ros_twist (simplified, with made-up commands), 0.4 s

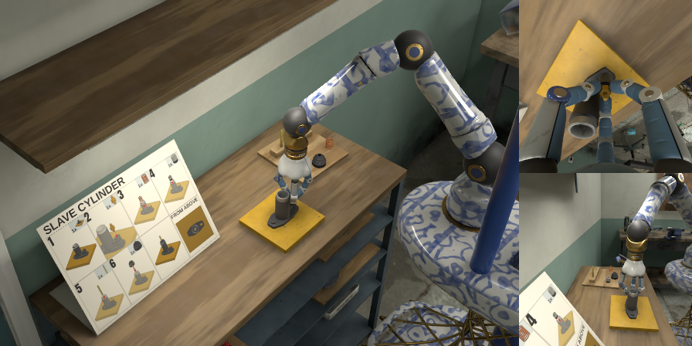R 442 286 74, 0 1 -100, -97 -26 -1, 15, tips 0 -16 147, 13 8 146, -14 8 146. Camera -471 1300 1381, 53 -52 -67, -70 -72 0

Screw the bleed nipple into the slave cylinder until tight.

twist: {linear: {x: 0.001, y: -0.005, z: 0.025}, angular: {x: 0.36, y: 0.00, z: 0.10}}
gripper: {position: 0.012}
thumb: {thumb_x: 0.000, thumb_y: 0.002, thumb_z: -0.002}
index: {index_x: -0.005, index_y: -0.002, index_z: -0.002}
middle: {middle_x: 0.003, middle_y: -0.003, middle_z: -0.002}
